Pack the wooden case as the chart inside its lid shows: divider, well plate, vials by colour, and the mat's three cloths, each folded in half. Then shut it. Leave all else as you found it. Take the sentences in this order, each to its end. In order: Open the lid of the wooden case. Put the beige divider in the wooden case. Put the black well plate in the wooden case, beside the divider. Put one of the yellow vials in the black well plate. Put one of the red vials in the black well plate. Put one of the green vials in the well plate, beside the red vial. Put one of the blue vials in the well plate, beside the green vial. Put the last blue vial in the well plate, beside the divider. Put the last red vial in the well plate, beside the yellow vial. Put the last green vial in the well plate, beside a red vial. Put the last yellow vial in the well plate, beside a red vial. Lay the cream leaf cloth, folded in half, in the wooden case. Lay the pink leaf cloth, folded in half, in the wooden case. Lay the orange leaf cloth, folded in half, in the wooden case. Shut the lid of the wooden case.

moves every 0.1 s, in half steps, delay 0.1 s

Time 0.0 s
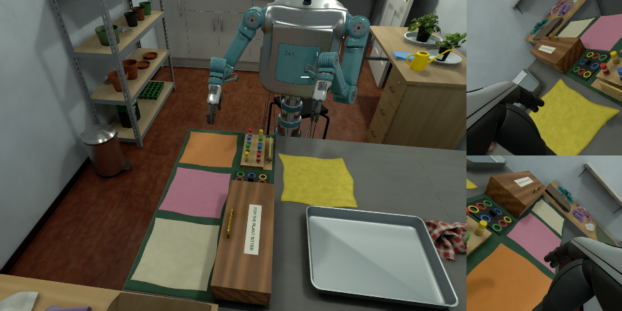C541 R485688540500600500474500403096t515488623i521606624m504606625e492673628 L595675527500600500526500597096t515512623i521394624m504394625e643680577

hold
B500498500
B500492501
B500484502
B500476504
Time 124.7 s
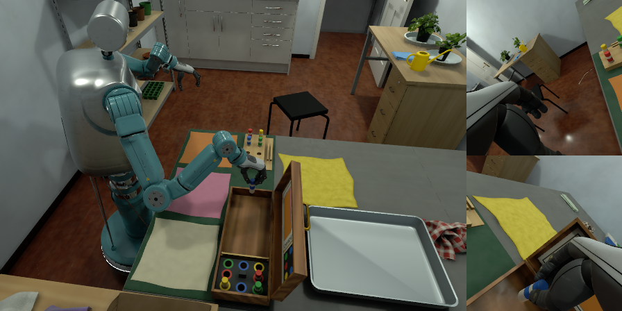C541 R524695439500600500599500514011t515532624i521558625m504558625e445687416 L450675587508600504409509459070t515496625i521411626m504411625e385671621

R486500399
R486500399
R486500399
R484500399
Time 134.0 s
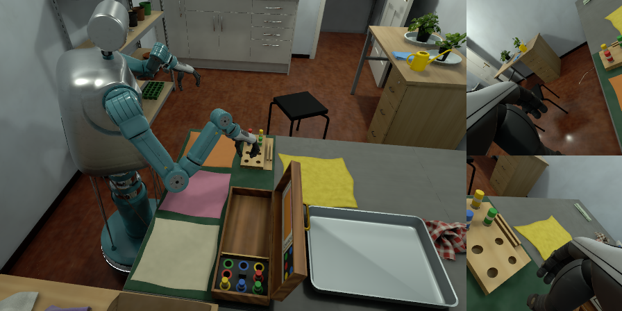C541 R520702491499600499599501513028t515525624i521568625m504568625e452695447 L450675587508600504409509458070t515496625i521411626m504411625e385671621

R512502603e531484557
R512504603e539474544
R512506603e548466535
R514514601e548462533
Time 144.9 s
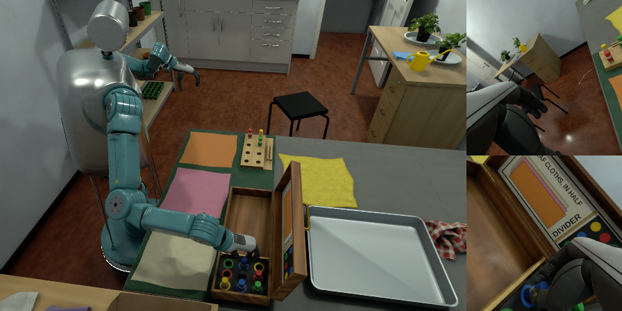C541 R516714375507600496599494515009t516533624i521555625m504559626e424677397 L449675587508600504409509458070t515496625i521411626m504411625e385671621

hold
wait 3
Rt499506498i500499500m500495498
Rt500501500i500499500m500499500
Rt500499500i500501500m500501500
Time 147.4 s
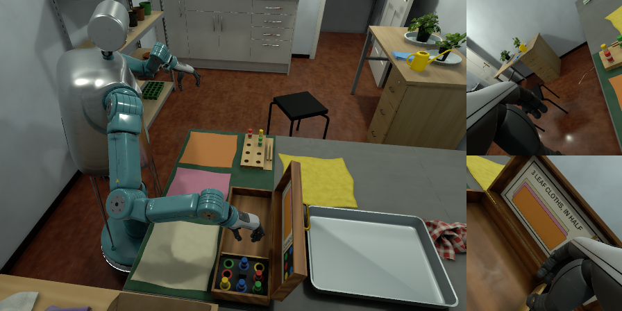C541 R517703390501600499599500513028t516525624i521568625m504568625e426674396 L450676587508600504409509458070t515496625i521411626m504411625e385671621

R502494602
R498496603
R495498601502500500500
R493498601
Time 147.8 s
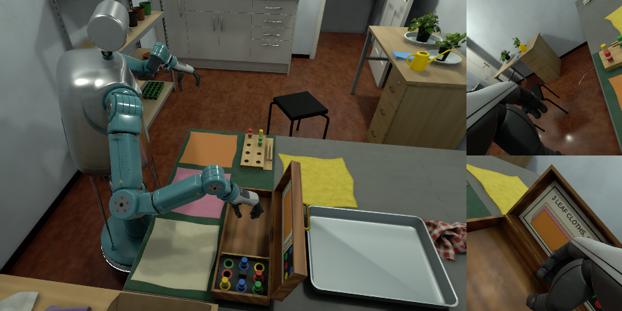C541 R517702412500600499599500514028t516525624i521568625m504568625e426677398 L450675587508600504409509458070t515496625i521411626m504411625e385671621

R491498602
R493498601
R495500601
R497500601
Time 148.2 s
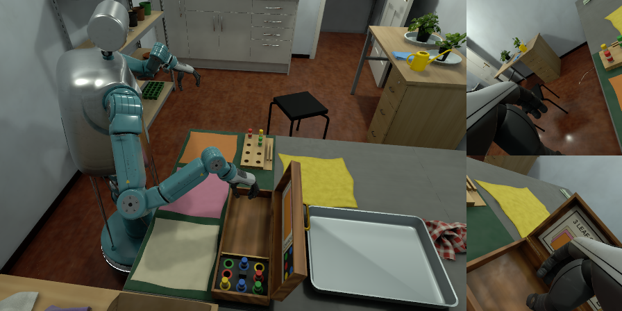C541 R516702433500600499599500513028t516525624i521568625m504568625e430680402 L450675587508600504409509458070t515496625i521411626m504411625e385671621

R500498603
R504498602
R508500602
R510500602
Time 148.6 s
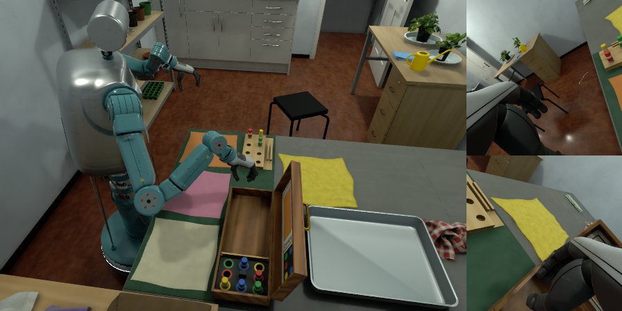C541 R516702455500600499599500513028t516525624i521568625m504568625e439683407 L450675587508600504409509458070t515496625i521411626m504411625e385671621

R512500601
R512500601
R512500601
R512502601
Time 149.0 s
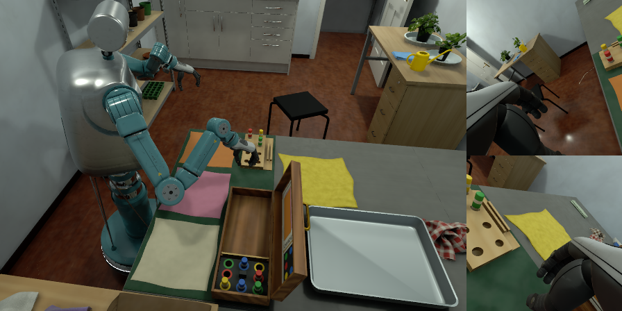C541 R518702477500600499599500513028t516525624i521568625m504568625e452686421 L450675587508600504409509458070t515496625i521411626m504411625e385671621

R512502601
R512502601
R512500601
R512502601
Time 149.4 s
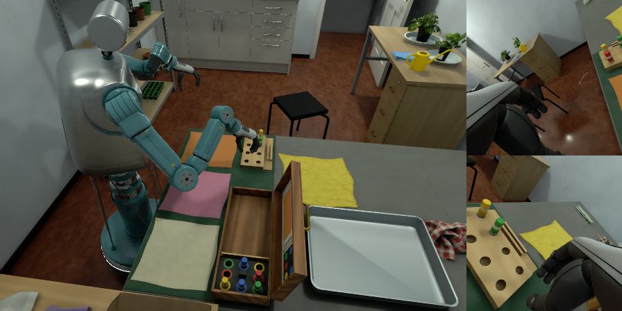C541 R520702498500600499599500513028t516525624i521568625m504568625e460689439 L450675587508600504409509458070t515496625i521411626m504411625e385671621

R512502601
R512502601
R512502601
R512504601e521474574
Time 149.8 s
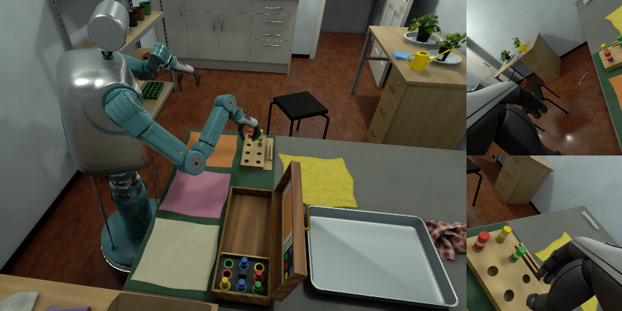C541 R523703520500600499599500513028t516525624i521568625m504568625e465687457 L450675587508600504409509458070t515496625i521411626m504411625e385671621

R512506601e533458561
R513514597e531456557
R514522589
R510526569
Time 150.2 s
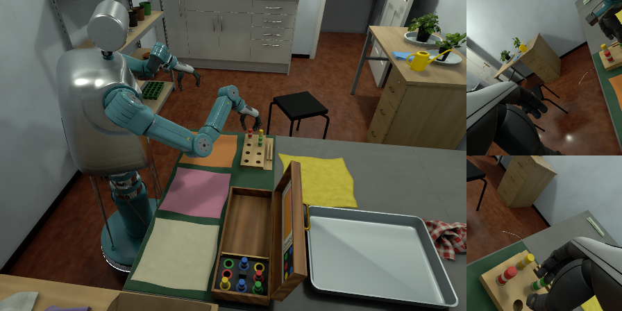C541 R525705541500600499599500514028t516525624i521568625m504568625e471679472 L450676587508600504409509458070t515496625i521411626m504411625e385671621

R505524548
R502518522
hold
hold
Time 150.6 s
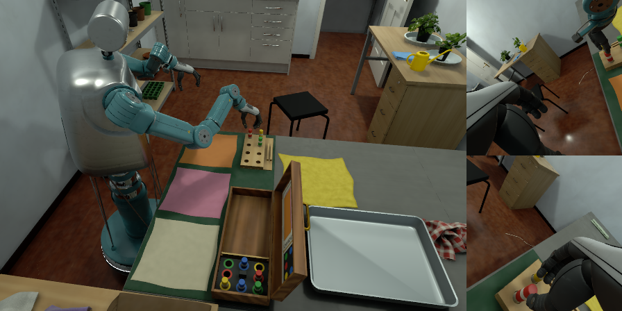C541 R526709550500600499599500514028t516525624i521568625m504568625e470676482 L450675587508600504409509458070t515496625i521411626m504411625e386671621

hold
R498506500
R498514502
R498522502
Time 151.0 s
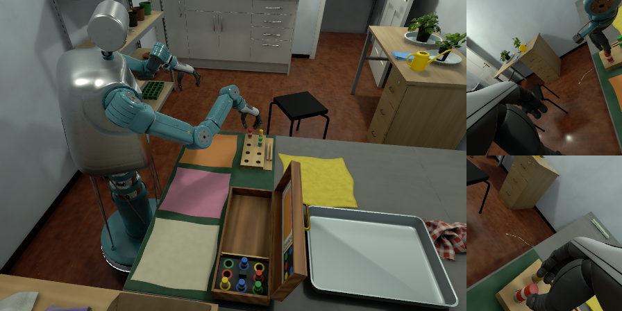C541 R526710550500600500599500514028t516525624i521568625m504568625e470676481 L450675587508600504409509458070t515496625i521411626m504411625e385671621

R498524500
R500524498
R500518500
R500510500
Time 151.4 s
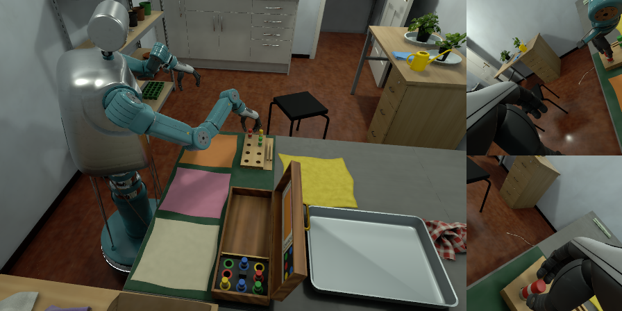C541 R526715550500600500599500514028t516525624i521568625m504568625e469678481 L450676587508600504409509458070t515496625i521411626m504411625e385671621

hold
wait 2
Rt499505500i500496500m500495500
Ri500491500
Rt500505500i500496500m500495500
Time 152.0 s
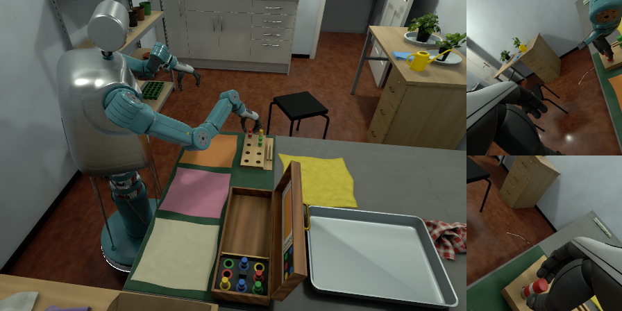C541 R526716550500600500599500514026t515526624i521567625m504567625e469678481 L450675587508600504409509458070t515496625i521411626m504411625e385671621

Rt500505500i500496500m500495500
Rt500504500i500497500m500496500
Rt500501500i500499500m500499500
Rt501507498i500496499m500499499
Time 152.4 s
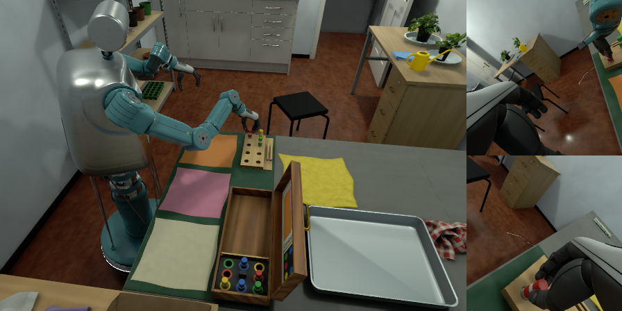C541 R526715550500600500599500514014t515532625i521561625m504561626e469678481 L450675587508600504409509458070t515496625i521411626m504411625e385671621

Rt501512496i500493497m500497498
Rt501513495i499492497m500496498
Rt501513496i499491497m500495498
hold
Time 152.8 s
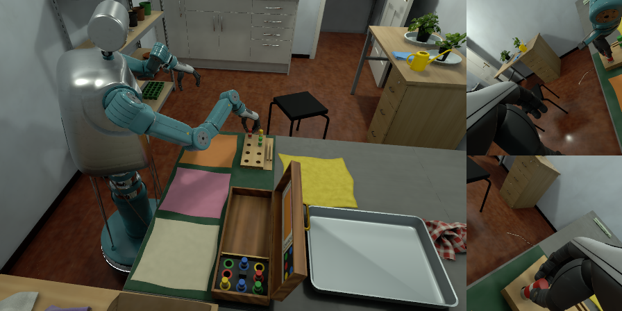C541 R526715550500600500599500514011t515534624i521560625m504561625e469678481 L450676587508600504409509458070t515496625i521411626m504411625e385671621

hold
hold
hold
R500476500
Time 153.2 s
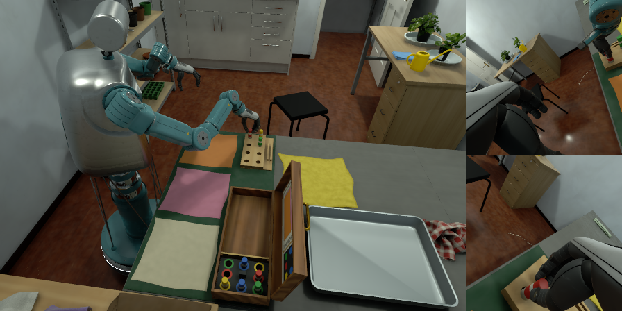C541 R526715550500600500599500514011t515534624i521560625m504560625e469678481 L450675587508600504409509458070t515496625i521411626m504411625e385671621

R500448498
R498422486
R497416470500498500500
R493434442e528492446
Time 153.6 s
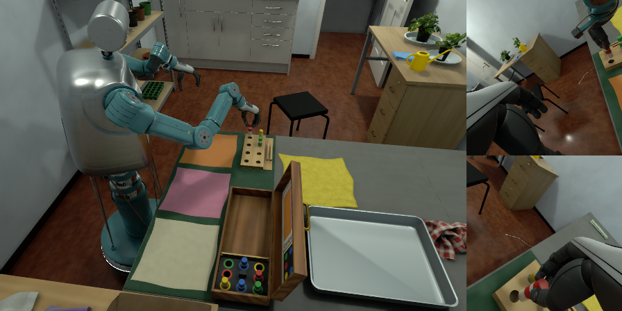C541 R526704548500600500599500514011t515534624i521560625m504560625e470676481 L450675587508600504409509458070t515496625i521411626m504411625e385671621

R490462417e527500416
R489484403e513512406
R488494399500500502500e500518407
R488500397e491518406
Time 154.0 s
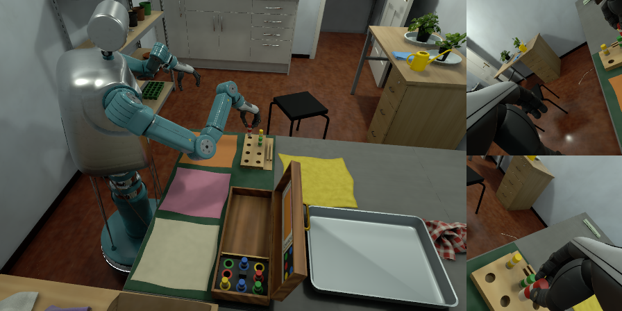C541 R524696531501600501599499515011t515534624i521560625m504560625e475677466 L450676587508600504409509459070t515496625i521411626m504411625e385671621

R488500395
R488500395
R490500396
R490500398
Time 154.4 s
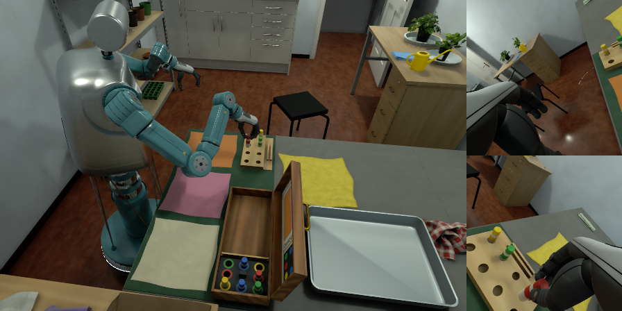C541 R522696509500600501599499515011t515534624i521560625m504560625e472680446 L450676587508600504409509459070t515496625i521411626m504411625e385671621

R488500399
R488500399
R490500398
R490500396
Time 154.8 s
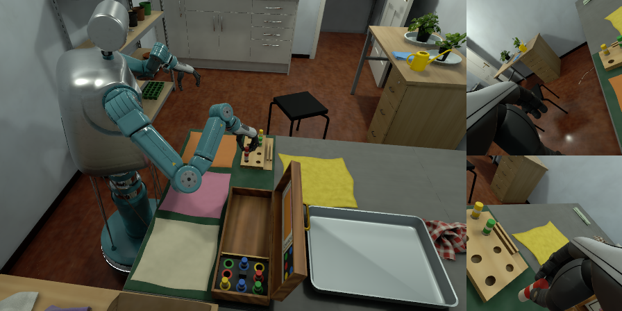C541 R519696487500600501599500515011t515534624i521560625m504560625e466679426 L450676587508600504409509459070t515496625i521411626m504411625e385671621

R488502397
R488502399
R488500399
R486498399
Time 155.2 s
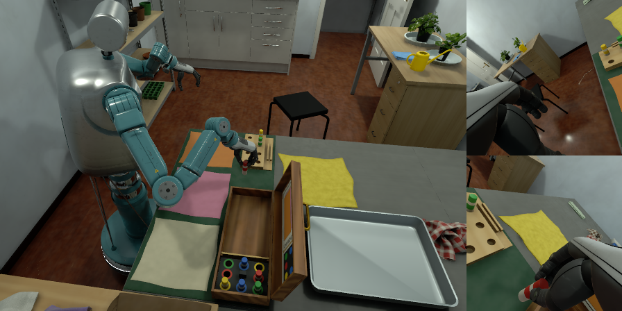C541 R517696465500600501599500515011t515534624i521560625m504560625e455672406 L450675587508600504409509459070t515496625i521411626m504411625e385671621

R486500399
R486502399
R486502397
R484500397
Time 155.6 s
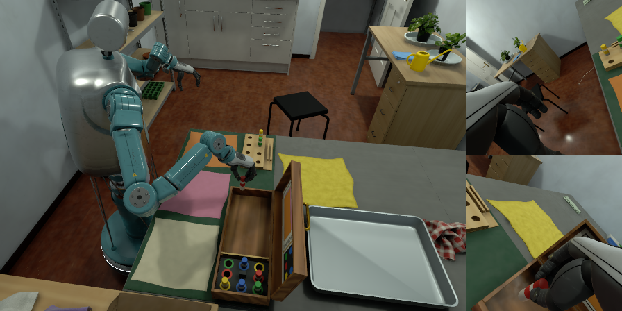C541 R514696444500600501599500515011t515534624i521560625m504560625e439667394 L450676587508600504409509459070t515496625i521411626m504411625e385671621

R482500397
R481500400
R481500400
R482502399
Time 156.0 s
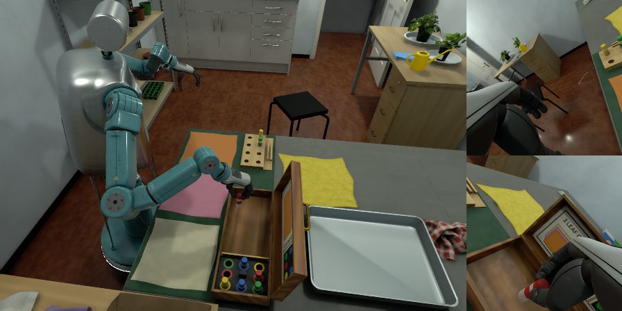C541 R511696422500600501599500515011t515534624i521560625m504560625e424669392 L450676587508600504409509458070t515496625i521411626m504411625e385671621

R481502400
R481500400
R482500399
R482502399
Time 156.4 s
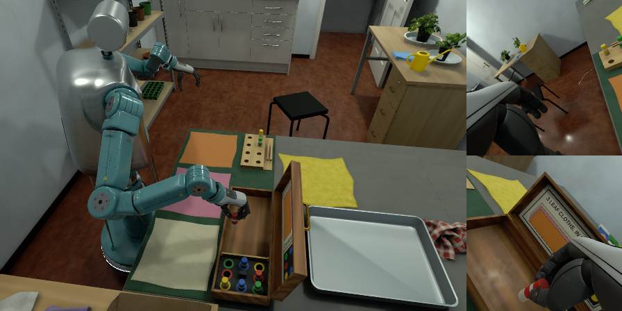C541 R507696401500600501599500515011t515534624i521560625m504560625e415669392 L450675587508600504409509458070t515496625i521411626m504411625e385671621

R482502399
R484502399
R487506401
R490522409
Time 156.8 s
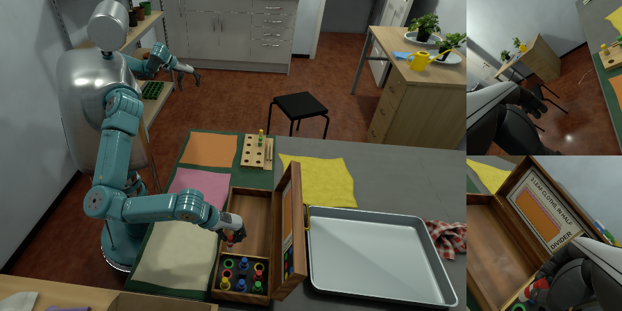C541 R503696379500600501599500515011t515534624i521560625m504560625e413667391 L450675587508600504409509458070t515496625i521411626m504411625e385671621

R491538424t500512497i500490497
R495546454
R498544484
R500528500
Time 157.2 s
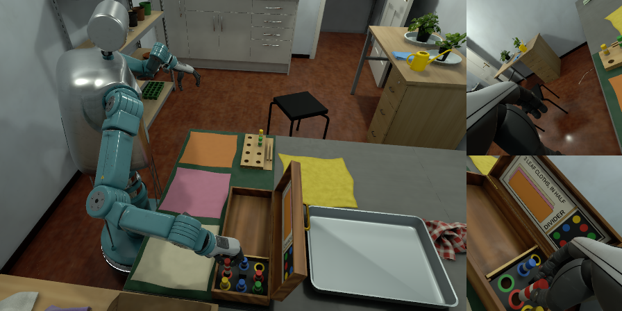C541 R502704366500600501599500515011t514533624i522559625m504560625e416667390 L450675587508600504409509458070t515496625i521411626m504411625e385671621

Ri499493497m500496499
Rt502511496
Ri499494498m500497499
R498500500t502510497
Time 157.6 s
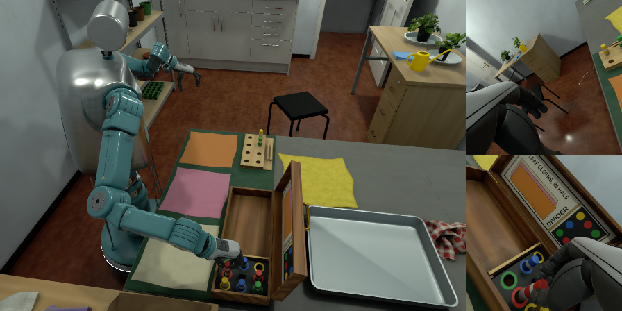C541 R502707366500600501599500515011t514533624i521559625m504560625e416668391 L450675587508600504409509458070t515496625i521411626m504411625e385671621

R496496502498502500500t502511497i499492498m500496499
R494494503t502512496i499491497
R496498502t502513496i499490496m501495498
hold
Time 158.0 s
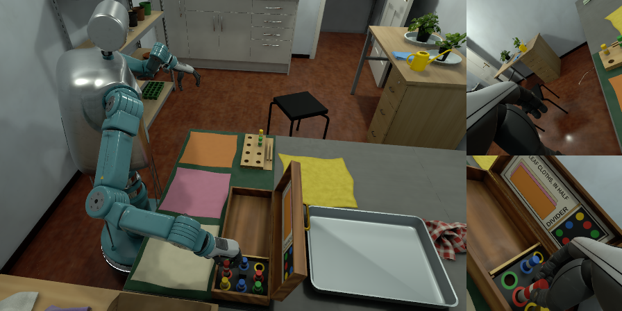C541 R501706366500600500599500514011t515534624i521559625m504560625e415668391 L450675587508600504409509458070t515496625i521411626m504411625e385671621

R500504500t501512496i500491497
R500504500
R500506500
R500506500
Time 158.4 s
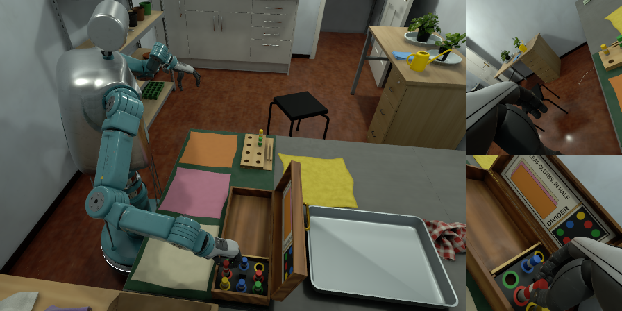C541 R501707367500600500599500514011t515533624i521559625m505560625e414668391 L450675587508600504409509458070t515496625i521411626m504411625e385671621

R500508500
R500510500
R500510500
R500512500
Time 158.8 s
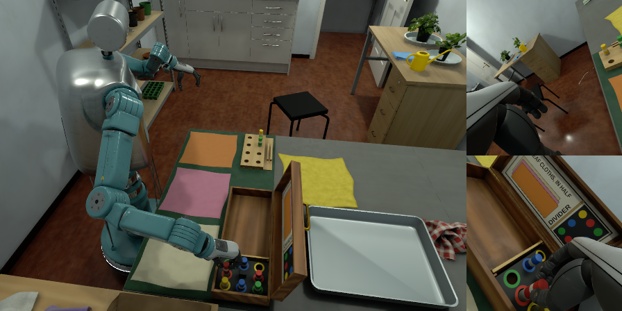C541 R501709367500600500599500514011t515533624i521559625m505560625e414669391 L450676587508600504409509458070t515496625i521411626m504411625e385671621

R500512500t502513496
R500512500
R500512500
R498512500
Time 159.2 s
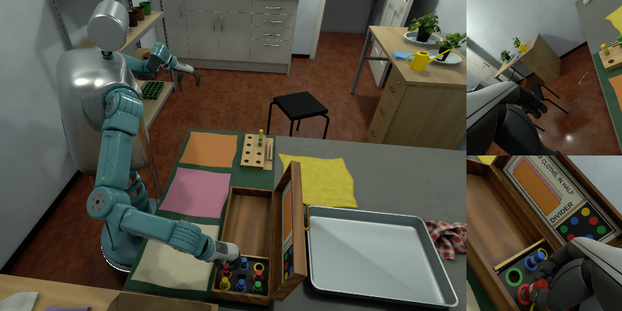C541 R501711367500600500599500514011t515533624i521559625m505560625e414670392 L450675587508600504409509458070t515496625i521411626m504411625e385671621

R498510500
R500508500
R500508500
R500508500
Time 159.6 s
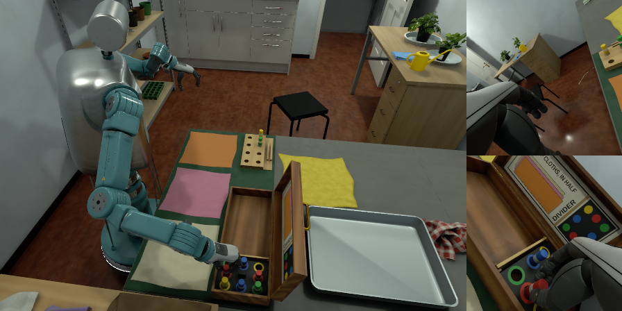C541 R501713367500600500599500514011t515533624i521559625m505560625e414670392 L450675587508600504409509458070t515496625i521411626m504411625e385671621

R500506500
R500506500
R500506500
R500506500
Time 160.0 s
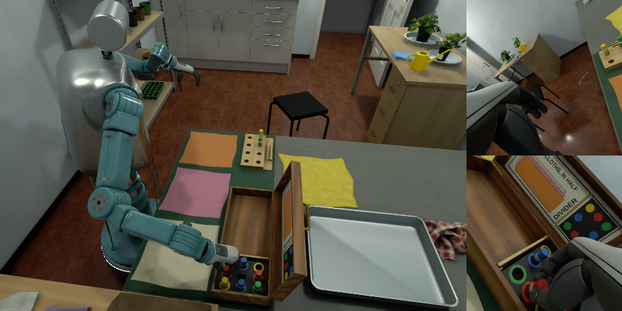C541 R501714366500600500599500514011t515533624i521559625m505560625e415671393 L450675587508600504409509458070t515496625i521411626m504411625e385671621

R500500500
hold
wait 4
Rt502511497i499493498m500497499
Rt501504499i500497499m500499500
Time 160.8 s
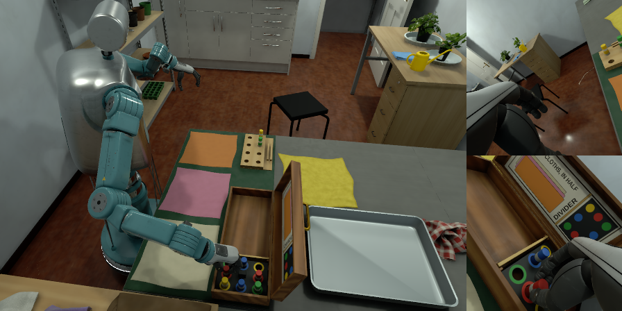C541 R501714366500600500599500514011t515533624i521559625m505560625e415671393 L450676587508600504409509458070t515496625i521411626m504411625e385671621

Rt500499500i500501500m500501500
Rt500499500
Rt500498500i500502500m500502500
Rt500498500i500502500m500503500
Rt500495500i500506500m500506500
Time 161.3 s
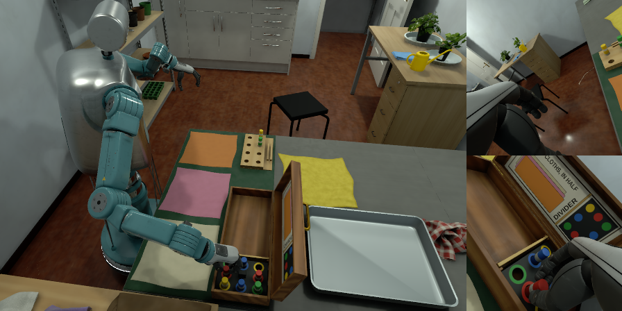C541 R501714366500600500599500514016t515531624i521561625m504562625e415671393 L450675587508600504409509458070t515496625i521411626m504411625e385671621

Rt500495500i500507500m500506500
hold
hold
hold
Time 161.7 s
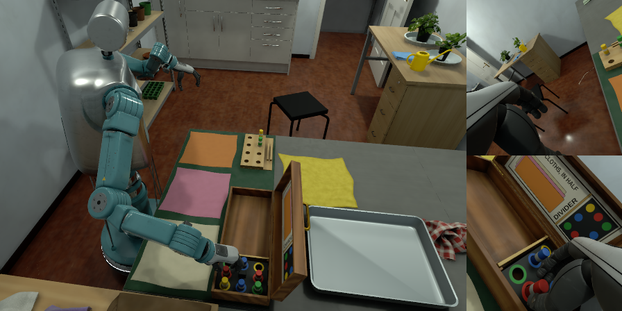C541 R501714366500600500599500514027t515526624i521568625m504568625e415671393 L450675587508600504409509458070t515496625i521411626m504411625e385671621

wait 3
R500474500
R501448508
R505446540
R509460576
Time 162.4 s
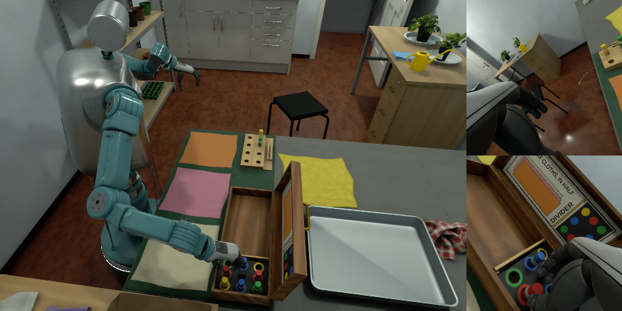C541 R501709367500600500599500514028t515526624i521568625m504568625e414669392 L450675587508600504409509458070t515496625i521411626m504411625e385671621

R513476597
R518486603
R522494602
R526496602
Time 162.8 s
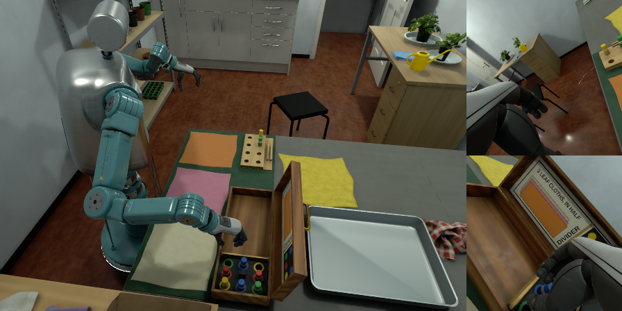C541 R504703385500600499599500514028t515526624i521568625m504568625e412671393 L450676587508600504409509458070t515496625i521411626m504411625e385671621

R532496601
R534498601
R536498601
R537498598
